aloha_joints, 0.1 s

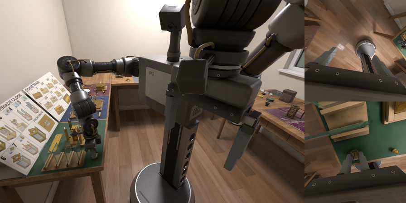R joints 96 16 -126 109 -55 -5 30, 455 -144 28, 0 0 -100, -49 -87 -1, 23. L joints -15 147 34 103 -80 54 134, 425 376 478, 0 0 -100, 0 -100 0, 110. Torso joints 738. Base. Camera 618 461 647, -61 -64 -46, -74 67 5
[-0.269, 2.564, 0.598, 1.794, -1.394, 0.935, 2.338, 1.00, 1.681, 0.271, -2.196, 1.906, -0.968, -0.088, 0.517, 0.21, 0.738, 0.000, 0.000, 0.000]

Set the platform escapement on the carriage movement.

[-0.269, 2.563, 0.599, 1.795, -1.394, 0.935, 2.339, 1.00, 1.704, 0.279, -2.186, 1.925, -0.979, -0.074, 0.527, 0.17, 0.738, 0.000, 0.000, 0.000]
